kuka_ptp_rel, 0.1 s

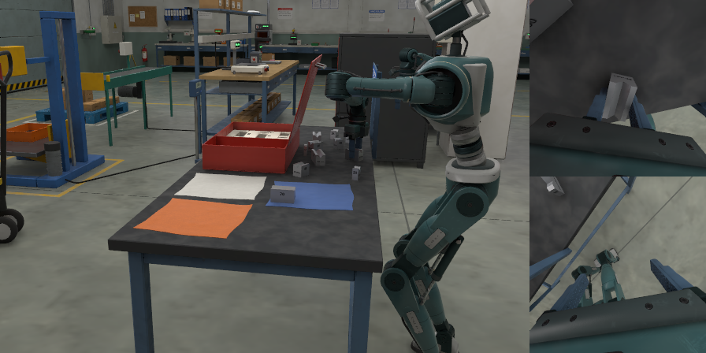R joints 126 96 -103 143 -73 107 -111, 240 -333 180, -1 0 -100, -33 -94 0, 110. L joints 92 16 -107 108 87 -74 78, 361 5 23, 0 0 -100, -26 -97 0, 36. Torso joints 384. Base. Camera -131 1938 503, 40 -87 -28, -91 -42 1

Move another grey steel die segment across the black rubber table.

L: GRIP(0.4)
